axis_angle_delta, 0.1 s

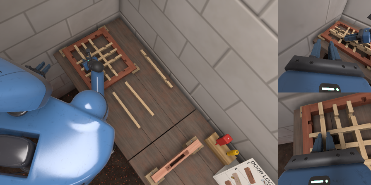R 552 -28 51, 50 50 -71, 71 -71 0, 15. L 426 178 146, 90 -23 -36, -25 -97 0, 28. Base. Camera -148 -362 1482, 35 -3 -94, 14 -99 9

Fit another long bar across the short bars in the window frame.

right position: 0.0 0.0 -0.5; gripper: 0.0
base: 0.0 0.0 0.0
